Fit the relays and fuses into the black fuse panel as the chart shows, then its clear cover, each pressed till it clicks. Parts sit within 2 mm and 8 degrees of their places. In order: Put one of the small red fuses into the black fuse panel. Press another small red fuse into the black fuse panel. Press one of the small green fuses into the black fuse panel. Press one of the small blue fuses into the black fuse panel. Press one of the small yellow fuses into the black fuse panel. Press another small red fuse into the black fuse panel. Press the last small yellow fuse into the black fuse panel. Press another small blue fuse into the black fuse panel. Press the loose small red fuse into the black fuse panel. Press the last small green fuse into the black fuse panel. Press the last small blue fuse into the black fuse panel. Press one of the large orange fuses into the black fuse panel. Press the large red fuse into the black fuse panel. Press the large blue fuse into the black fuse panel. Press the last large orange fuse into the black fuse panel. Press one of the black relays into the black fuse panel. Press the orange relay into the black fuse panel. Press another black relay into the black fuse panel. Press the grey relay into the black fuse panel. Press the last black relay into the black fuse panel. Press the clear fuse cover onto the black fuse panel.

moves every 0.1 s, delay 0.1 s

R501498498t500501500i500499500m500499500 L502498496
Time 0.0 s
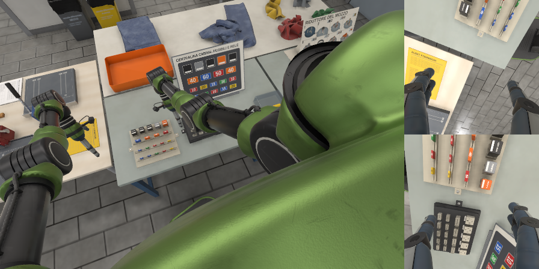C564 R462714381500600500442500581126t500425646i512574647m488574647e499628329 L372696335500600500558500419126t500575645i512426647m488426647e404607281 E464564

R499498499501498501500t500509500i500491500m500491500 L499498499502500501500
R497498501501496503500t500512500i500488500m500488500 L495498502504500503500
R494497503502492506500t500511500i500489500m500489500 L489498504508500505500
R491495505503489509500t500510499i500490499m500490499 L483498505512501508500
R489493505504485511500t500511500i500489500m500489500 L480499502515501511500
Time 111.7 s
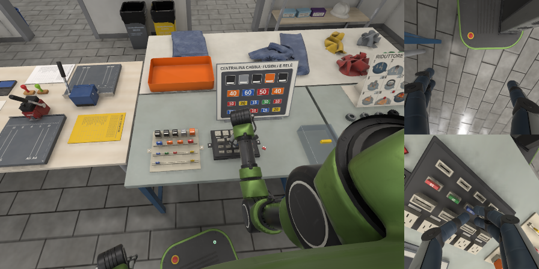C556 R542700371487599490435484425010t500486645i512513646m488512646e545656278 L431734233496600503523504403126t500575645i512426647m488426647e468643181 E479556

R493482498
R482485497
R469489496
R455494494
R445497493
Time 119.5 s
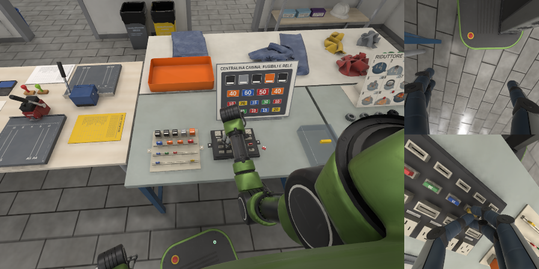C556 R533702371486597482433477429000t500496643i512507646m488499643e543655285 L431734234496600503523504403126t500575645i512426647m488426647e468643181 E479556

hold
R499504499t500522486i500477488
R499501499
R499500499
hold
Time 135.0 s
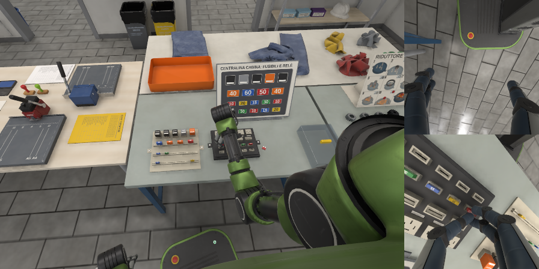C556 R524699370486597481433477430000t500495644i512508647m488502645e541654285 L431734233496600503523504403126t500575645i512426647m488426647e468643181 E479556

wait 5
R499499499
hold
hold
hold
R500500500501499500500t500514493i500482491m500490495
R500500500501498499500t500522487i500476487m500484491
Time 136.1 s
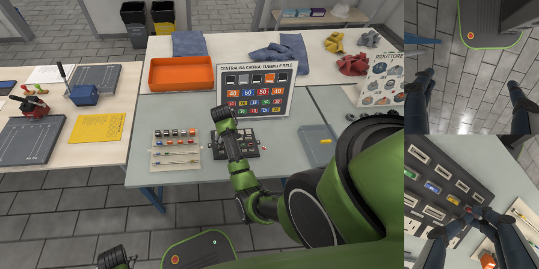C556 R524700370486597481432477430000t500495644i512508646m488502645e541654285 L431734233496600503523504403126t500575645i512426647m488426647e468643181 E479556

R499501500t500523486i500476486m500483490
R499502499i500476486
R499503499
R499503499
R499503499i500475486
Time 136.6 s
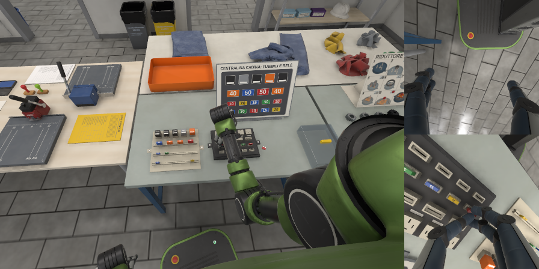C556 R523700370487598482433478429000t500496644i512508646m488500644e541654285 L431734233496600503523504403126t500575645i512426647m488426647e468643181 E479556

R499502500
hold
R501501501
hold
R502502500
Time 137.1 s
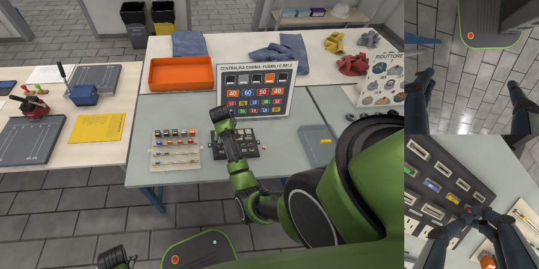C556 R523701370487598482433478429000t500496644i512508646m488500644e540654285 L431734233496600503523504403126t500575645i512426647m488426647e468643181 E479556

R501504499
R500506499
R500509499
R500512499
Rt500521488i500475485
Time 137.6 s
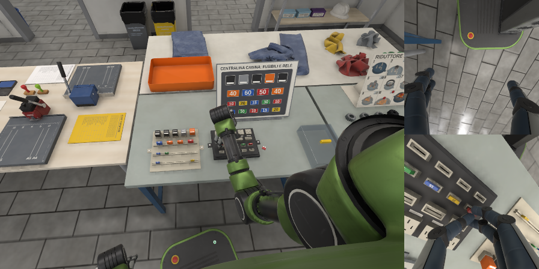C556 R523701371487598482433478429000t500497643i512508646m488500644e541654286 L431734233496600503523504403126t500575645i512426647m488426647e468643181 E479556

R500509498
R500504498t500523485i500478489
R500501498
R500500499
hold
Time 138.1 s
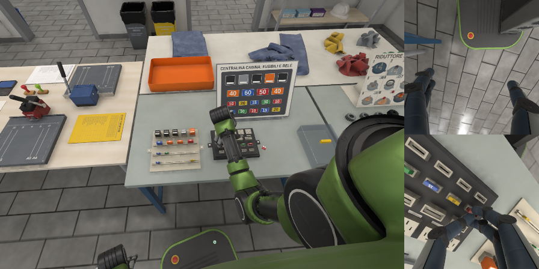C556 R523702371487598482433478429000t500497643i512508646m488500644e541654285 L431734234496600503523504403126t500575645i512426647m488426647e468643181 E479556

hold
hold
R500499499
hold
hold
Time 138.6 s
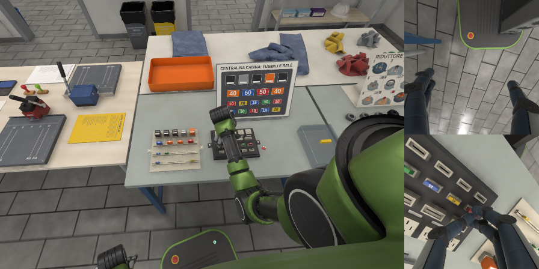C556 R523702370487598482433478429000t500497643i512508646m488500644e541654285 L431734233496600503523504403126t500575645i512426647m488426647e468643181 E479556

hold
R500500499t500514492i500486494m500491495
Rt500503499i500497499m500498499
R500501499t500499500i500501500m500501500
Rt500497500i500502500m500503500
Rt500496500i500503500m500504500
Rt500493500i500506500m500508500
Rt500491502i500506500m500510502
Rt500490502i500505500m500509502
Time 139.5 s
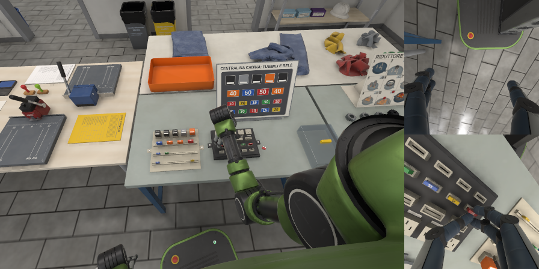C556 R523702370487598482433478429000t500494643i512513646m488505644e541654285 L431734233496600503523504403126t500575645i512426647m488426647e468643181 E479556

Rt500493502i500500501m500506502
Rt500498501i500498500m500503501
R500499499
hold
R500499499
R500498499
R500497499502500500500
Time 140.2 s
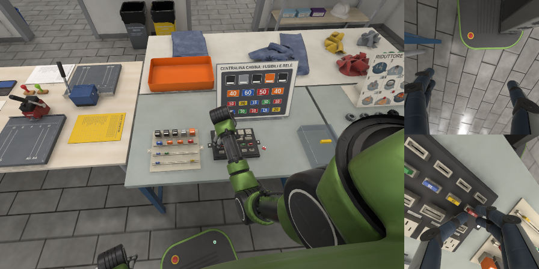C556 R523702370487598482433478429012t500485645i512515646m488514646e541654285 L431734233496600503523504403126t500575645i512426647m488426647e468643181 E479556

R500496498507499501500
R500494498509498501500
R500493498508498501500
R500492498
R500493499
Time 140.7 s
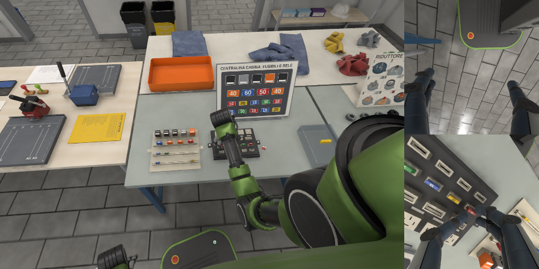C556 R523700370487599489435483426012t500485645i512515646m488514646e542655281 L431734233496600503523504403126t500575645i512426647m488426647e468643181 E479556

hold
hold
hold
Rt500502500i500498500m500498500
Rt500505500i500495500m500496500
hold
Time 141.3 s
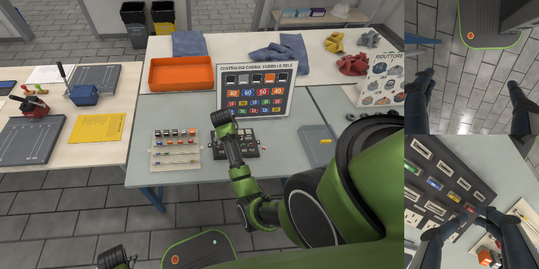C556 R523699370487599491435484426011t500486645i512514646m488513646e542656280 L431734233496600503523504403126t500575645i512426647m488426647e468643181 E479556

Rt500505500i500495500m500496500
Rt500505500i500495500m500496500
Rt500505500i500495500m500496500
Ri500495500m500495500
R500501499t500502499i500498499m500498499
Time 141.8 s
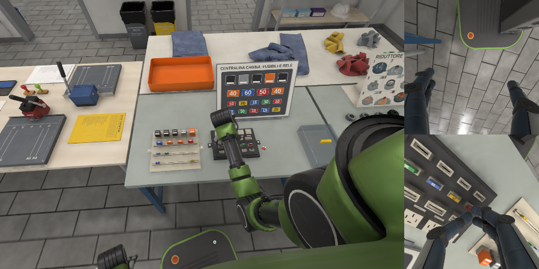C556 R523699370487599491435484426000t500493645i512507647m488507646e542656280 L431734233496600503523504403126t500575645i512426647m488426647e468643181 E479556

R500503499t500510495i500492496m500492497
R500505499t500520489i500484492m500485493
R500506499t500524485i500480490m500481490
R500507498t500523485i500480489m500482490
R500509498t500524484i500478488m500483490
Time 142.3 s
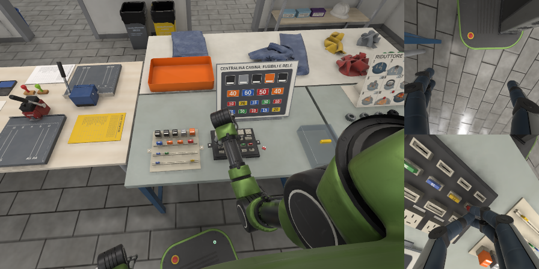C556 R523700370487599491435484426000t500498644i512505646m488501645e542656280 L431734233496600503523504403126t500575645i512426647m488426647e468643181 E479556

R500510498
R499511498
R499511498
hold
hold
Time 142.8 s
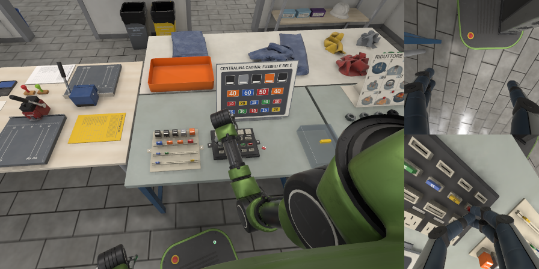C556 R523701370487599491435485425000t500498643i512506646m488501644e542656280 L431734234496600503523504403126t500575645i512426647m488426647e468643181 E479556

R499505498t500521487i500479489m500485492
R499502498t500510493i500488493m500494496
R499500498t500495500i500502498m500507500
R499498498t500487502i500509500m500513502
R499493499t500486503i500510501
R499488499t500490503i500510502
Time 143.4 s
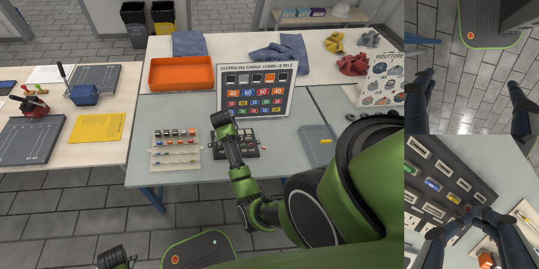C556 R523700369487599491435484426001t500491644i512509645m488509645e542656279 L431734233496600503523504403126t500575645i512426647m488426647e468643181 E479556

R498484498i500504501
R495482497i500501500
R487485492i500499500
R476489487
R464494480
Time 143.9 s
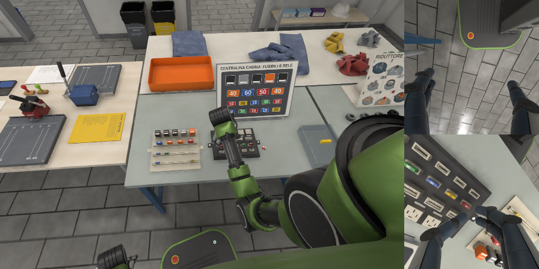C556 R521695368487599491435484426014t500484646i512515646m488514646e541656280 L431734233496600503523504403126t500575645i512426647m488426647e468643181 E479556

R455497476
R448498473
R445499472
R444502472
R448506473
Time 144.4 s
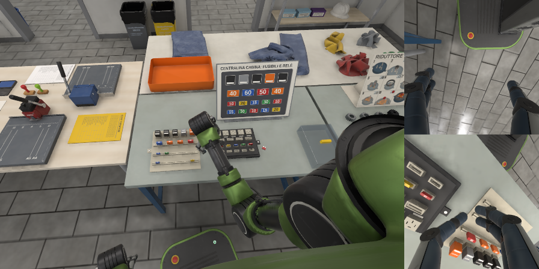C556 R501694359487599491435485426013t500484646i512514646m488514646e539656278 L431734233496600503523504403126t500575645i512426647m488426647e468643181 E479556

R459515478
R472524485
R485528491
R494527496
R499519498
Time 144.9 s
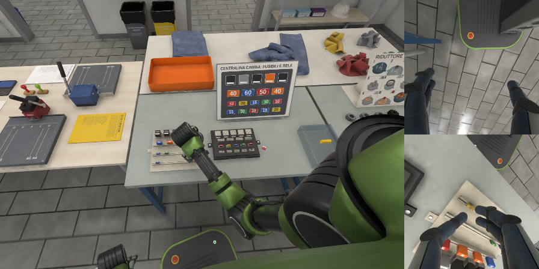C556 R487701352487599491435484426013t500484646i512514646m488514646e536656277 L431734233496600503523504403126t500575645i512426647m488426647e469643181 E479556

R500512499
hold
hold
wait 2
R501500500t500506499i500496500m500496500
hold
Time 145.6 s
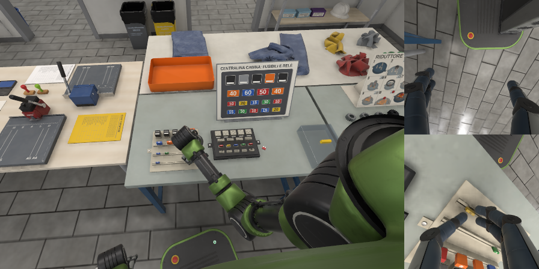C556 R487706352487599491435484426013t500484646i512514646m488514646e536656276 L431734233496600503523504403126t500575645i512426647m488426647e468643181 E479556

Rt500505500i500496500m500496500
Rt500504500i500495500m500495500
Rt500504500
Rt500505500i500495500m500495500
Rt500501500i500499500m500499500
